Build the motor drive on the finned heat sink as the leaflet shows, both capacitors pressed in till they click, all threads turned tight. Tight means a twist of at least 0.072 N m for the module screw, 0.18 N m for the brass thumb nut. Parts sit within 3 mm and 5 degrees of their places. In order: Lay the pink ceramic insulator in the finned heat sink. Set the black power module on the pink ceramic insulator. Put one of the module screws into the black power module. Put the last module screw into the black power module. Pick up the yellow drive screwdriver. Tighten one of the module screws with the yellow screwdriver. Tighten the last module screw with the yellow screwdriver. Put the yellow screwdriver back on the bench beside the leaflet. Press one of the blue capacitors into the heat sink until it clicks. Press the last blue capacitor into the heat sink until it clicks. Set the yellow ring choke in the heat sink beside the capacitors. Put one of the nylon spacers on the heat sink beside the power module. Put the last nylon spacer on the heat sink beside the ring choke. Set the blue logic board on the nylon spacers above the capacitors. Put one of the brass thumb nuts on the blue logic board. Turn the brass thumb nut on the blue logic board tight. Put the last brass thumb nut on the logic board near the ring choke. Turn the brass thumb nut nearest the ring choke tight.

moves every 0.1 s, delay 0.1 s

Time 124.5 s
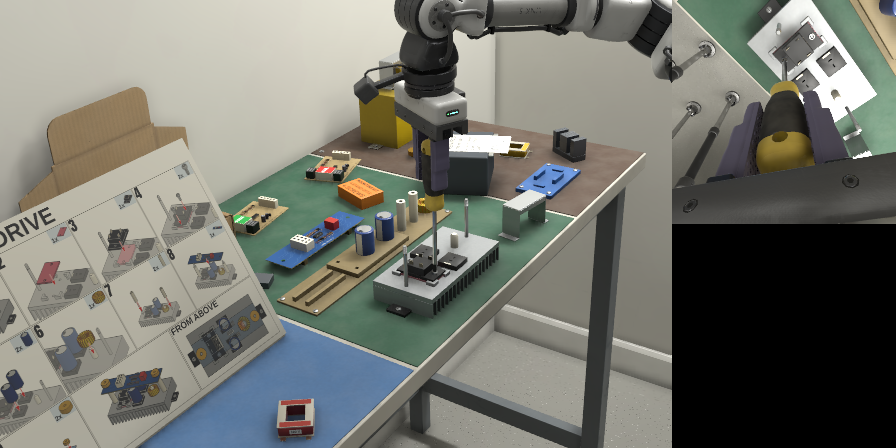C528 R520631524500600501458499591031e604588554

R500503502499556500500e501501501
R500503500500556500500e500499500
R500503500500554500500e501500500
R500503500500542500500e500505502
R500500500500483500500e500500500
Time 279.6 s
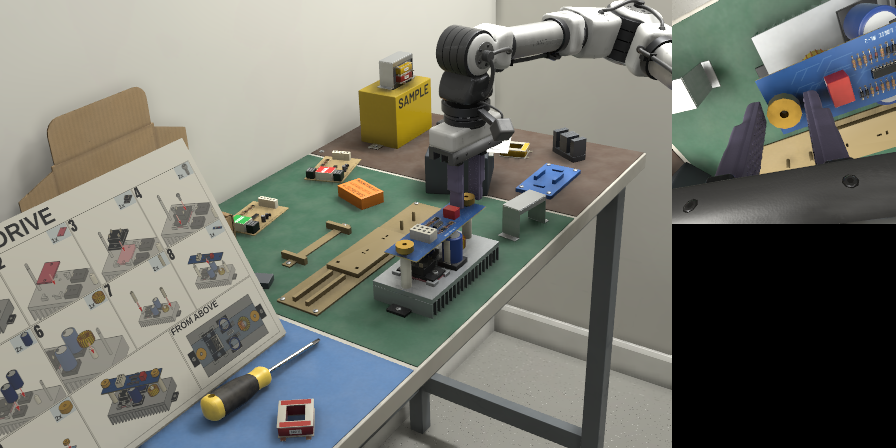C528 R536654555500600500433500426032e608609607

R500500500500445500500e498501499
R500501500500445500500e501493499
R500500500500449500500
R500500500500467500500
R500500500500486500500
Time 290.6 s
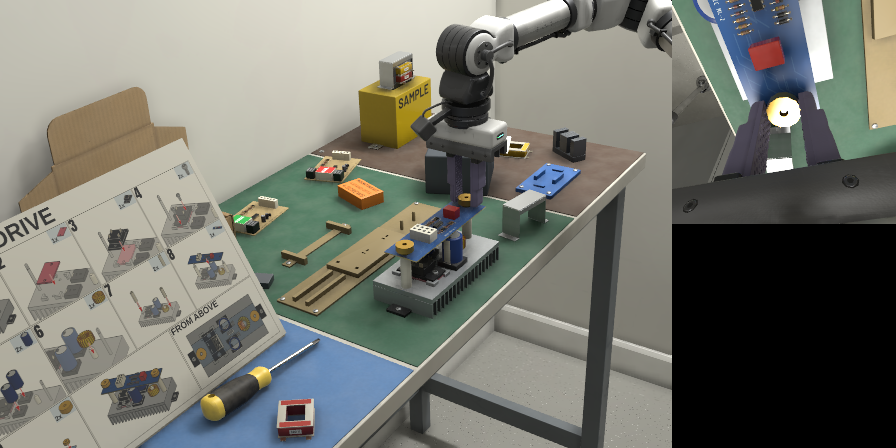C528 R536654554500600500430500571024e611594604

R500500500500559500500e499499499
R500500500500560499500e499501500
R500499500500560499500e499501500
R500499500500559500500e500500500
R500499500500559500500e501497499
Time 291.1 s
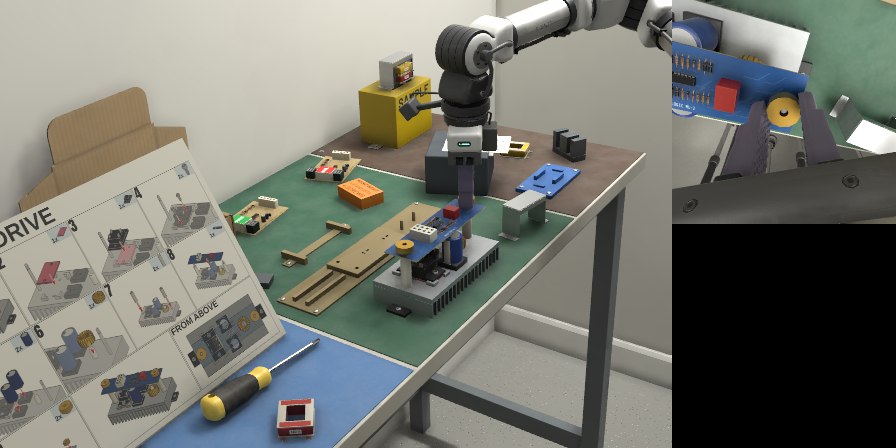C528 R536654554500600500527500596024e611593604

R500499500500559500500e500502501
R500499500500559500500e500498499
R500500500501559500500e499502501
R500500500500560500500e499499499
R500500500500479500500e500500500
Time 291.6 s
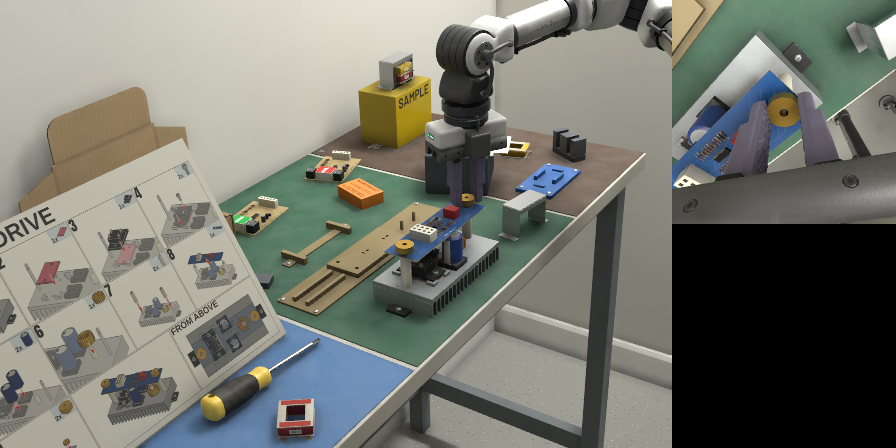C528 R536654554500600500596500526023e611593604

hold
hold
hold
hold
R500500500500504500500
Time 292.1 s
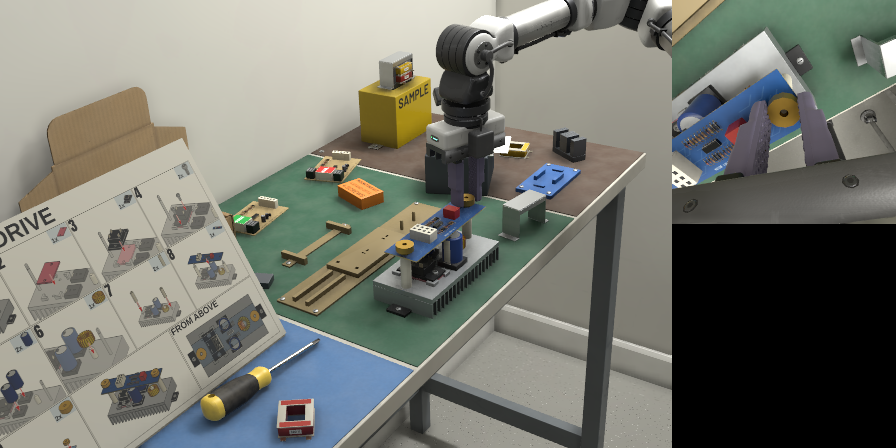C528 R536654554500600500585500552023e611593604

R500500500500508500500
R500500500500507500500
hold
R500500500500503500500
hold
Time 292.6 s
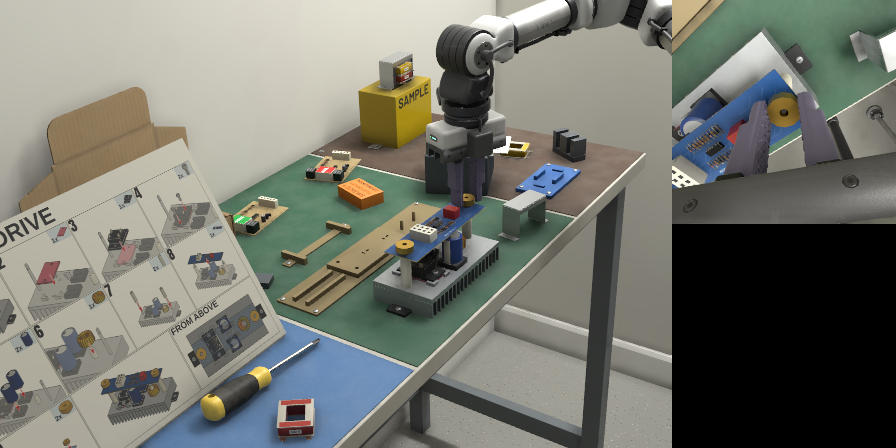C528 R536654554500600500588500547023e611592603

hold
hold
hold
hold
R500501500
hold
hold
R500501500500501500511
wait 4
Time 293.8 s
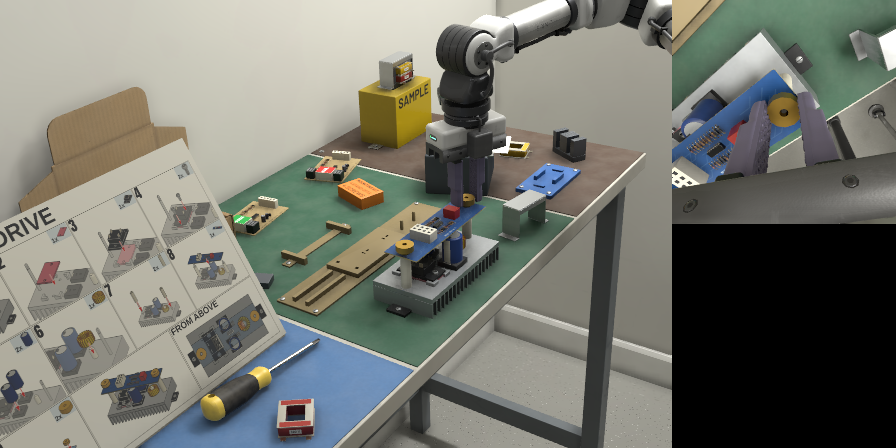C528 R536654554500600500589500546023e611592603

hold
R500498500
R500495500500499500500
R501490499501496502503e502500500
R501483499503492504500e503506503
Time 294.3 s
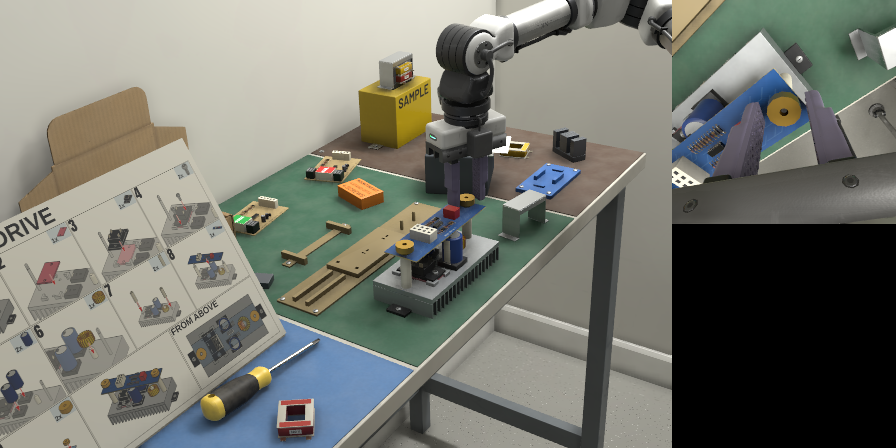C528 R536653554500600500589500545034e611592603

R502479499506487507505e505506503
R502477498508482510500e509501502
R503476497510479511506
R502475497510478512500
R502475497510477512505
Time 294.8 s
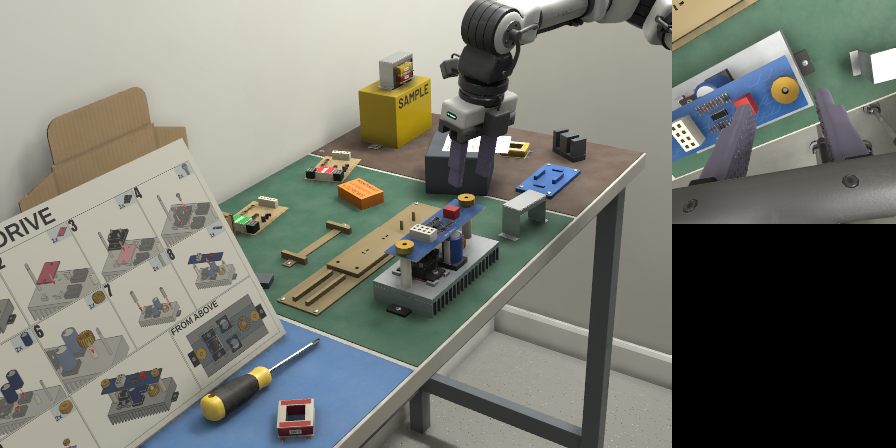C528 R537643553485598509575505566048e615592604

R502475497510477511500
R502476496510478511505
R502476496509479511500
R502480496508482510500
R501486498506487507500
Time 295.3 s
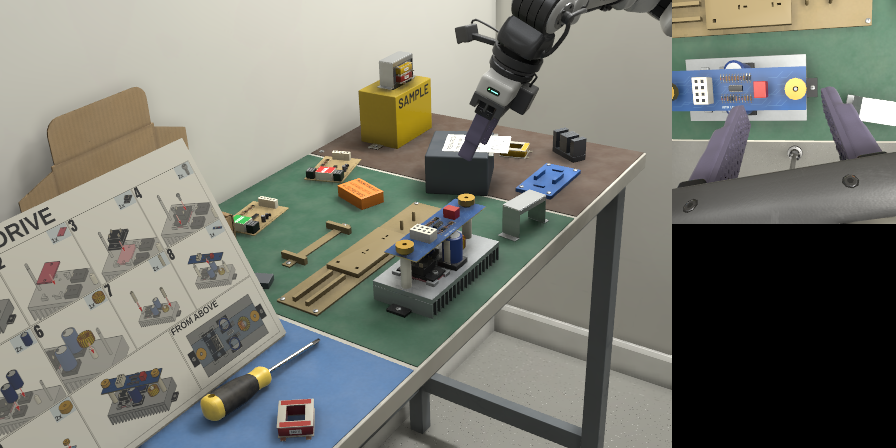C528 R538631552463591515545504589058e624592605

R500492498503493504500
R500496499501497501500
R500499500500499500503
hold
hold
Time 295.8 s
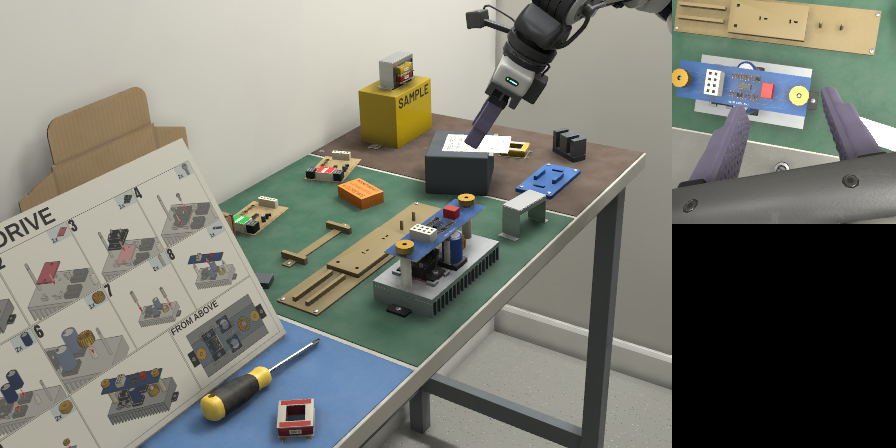C528 R538625551452587515530500596058e627593606

hold
hold
hold
hold
hold
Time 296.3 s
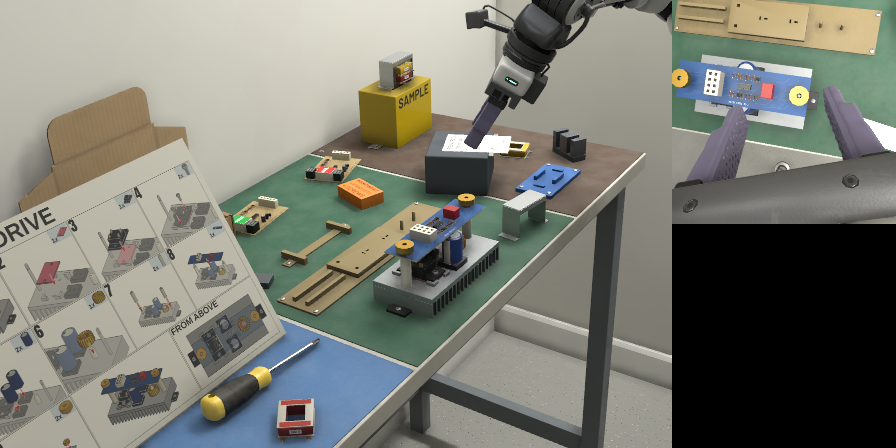C528 R538625551452587515530500595061e627593606

hold
hold
hold
hold
hold
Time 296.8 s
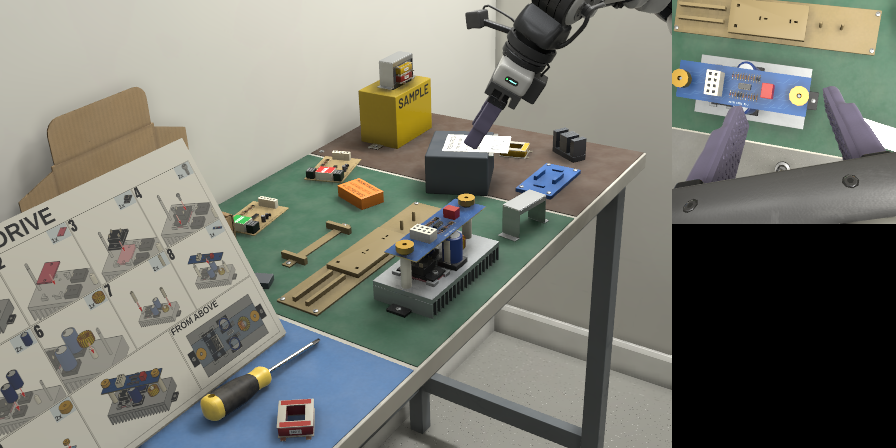C528 R538625551452587515530500595061e627593606

done
